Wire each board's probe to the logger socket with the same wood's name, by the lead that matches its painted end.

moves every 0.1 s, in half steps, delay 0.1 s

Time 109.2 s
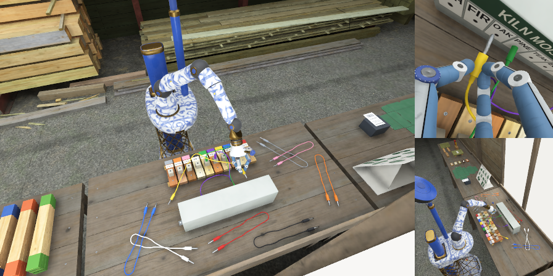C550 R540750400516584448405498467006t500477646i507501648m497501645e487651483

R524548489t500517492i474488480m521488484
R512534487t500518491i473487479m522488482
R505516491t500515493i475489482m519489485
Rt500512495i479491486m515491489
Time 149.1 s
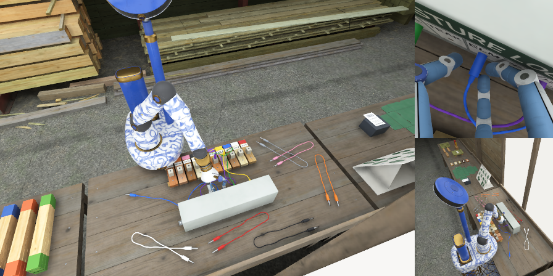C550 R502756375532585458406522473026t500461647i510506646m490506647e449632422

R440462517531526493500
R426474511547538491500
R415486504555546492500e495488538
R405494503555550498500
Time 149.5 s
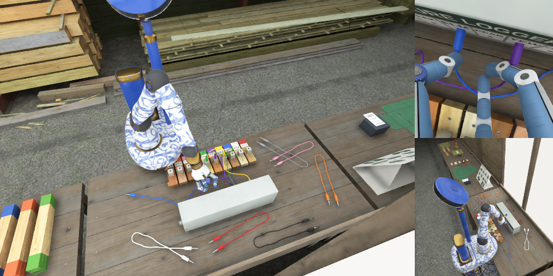C550 R490750378530592475405530500026t500461647i510506646m490506647e445626431

R390502498553554506500
R384506498548556513500
R381506499540556520500
R377506500534554527500
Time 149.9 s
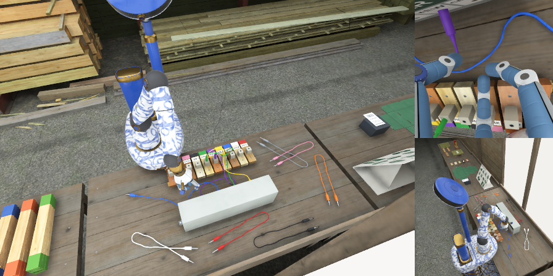C550 R466751379521598501413518547026t500461647i510506646m490506647e443626429

R375506500526554531500
R377504500518556537500
R378504503508556542500e549530498
R378504503499554546500
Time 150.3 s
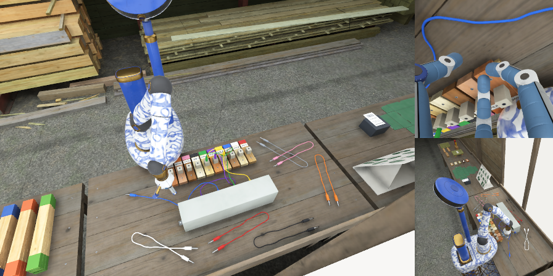C550 R439752379501599513440490579026t500461647i510506646m490506647e447630425

R380504501490554547500
R384506503481554549500
R393506503473552548500
R399506503469548547500
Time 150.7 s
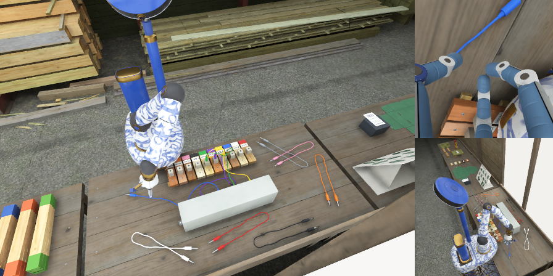C550 R412753379473596509481485597026t500461647i510506646m490506647e459638425

R416512502471540539500e572584503
R435520501474528530500e562586496
R458526500484516518500e541568487
R477528501e517540480
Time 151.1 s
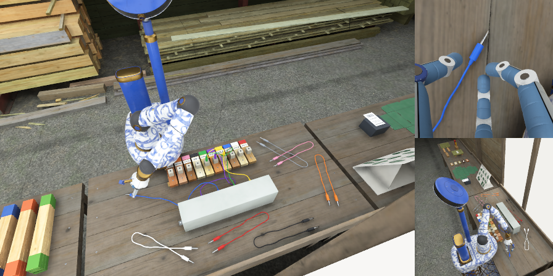C550 R395757380452587501509504599026t500461647i510506646m490506647e473654425

R489520501e503516484
hold
hold
hold
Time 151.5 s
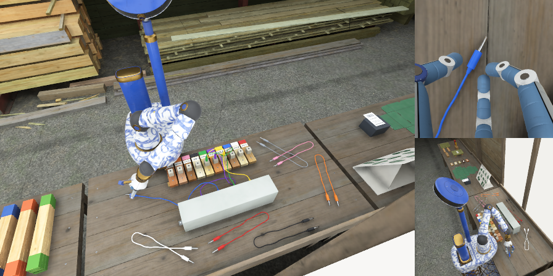C550 R393760380450587501511505599026t500461647i510506646m490506647e475660422

R497520497500502500500t500503500i498499500m502499500
R492540498500504500500t500505500i496498500m504498500
R492542498t500505500
R496536499500502500500t500505500i496497500m505497500
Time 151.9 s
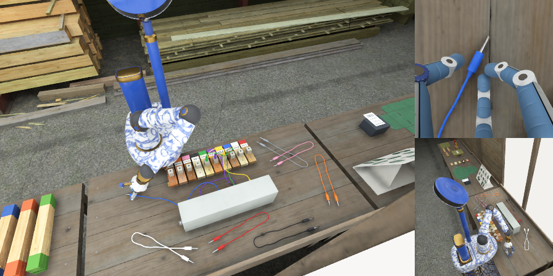C550 R392766379450587502512505599020t500464647i508505647m492505647e475662418

R498526499t500505500i496498500
R500516500t500506500
R500510500t500506500m501499500
Rt500506500
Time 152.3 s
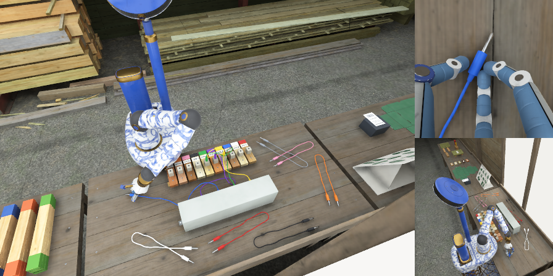C550 R392770379450586502513505599013t500470647i509503649m497502646e475665414

R498506499
Rt500507500
Rt500507499
Rt500507499
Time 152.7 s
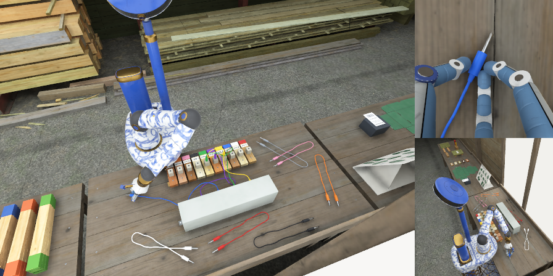C550 R392770379450586501513506599011t500473648i509503649m497502646e474665414

Rt500508499
Rt500505499
Rt500509496i485493492m507495495
Rt500516492i477488484m516490488
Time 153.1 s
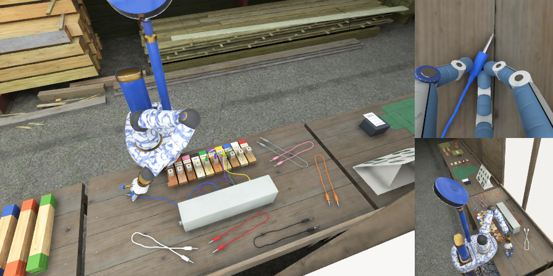C550 R392770379450586501513507599010t500475648i509503649m497502646e474664414

R504504501t500521490i471485478m522487482
R521486500502498499500
R546466501502490501500
R572446505505472506500t500513494i478491485m515491489
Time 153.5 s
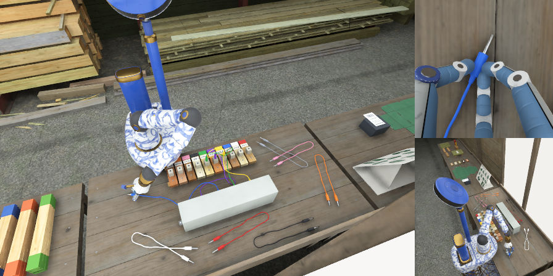C550 R395768379450587501511505599006t500478646i507501648m498501645e475664417

R591434509505454510500t500515493i476489483m517490487e533498660
R601432512507446512500t500517492i474488481m519489485e522508676
R605434513508446515500t500519491i472487478m522488482e503512664
R605436513510448516500m522488483e492528650
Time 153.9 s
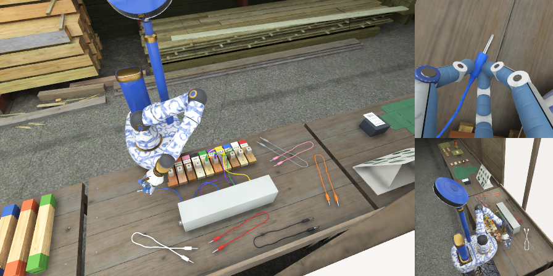C550 R415754381446583486477501597006t500478646i507501648m497501645e481664448

R604438515511450518500i472487479e483532631
R608442516513450521500e475520603
R610448517512450522500
R614454516514450523500
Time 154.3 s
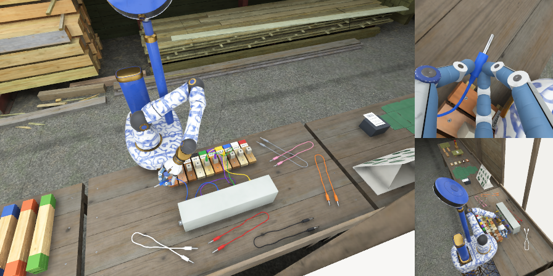C550 R439741384443577471443488581005t500478646i507501648m498501645e478668477

R616460518515450526500
R616468516517450528500e481484521
R618474517517452528500e488478505
R621478516517452528500
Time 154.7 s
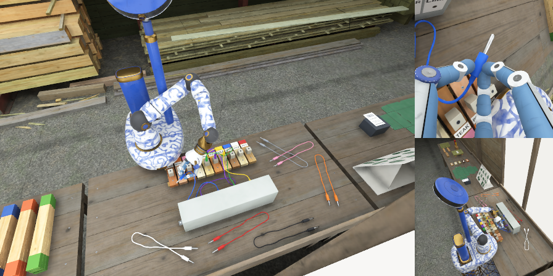C550 R464733388442569457422467553005t500478646i507501648m498501645e473668487

R620484518518454531500
R620490518518456531500
R623494516518456531500
R620496518519456533500
